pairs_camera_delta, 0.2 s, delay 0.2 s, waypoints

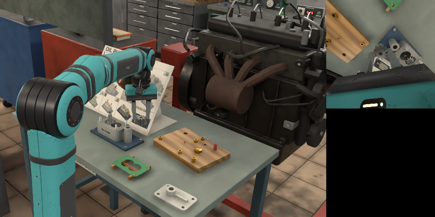R -83 27 1402, -3 91 42, -98 6 -20, 40. Camera 1583, 4 -91 -42

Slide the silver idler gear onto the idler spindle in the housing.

position x=-95 y=-5 z=+47 rotation rx=+0.7 ry=-15.1 rz=-6.5 grip=-10
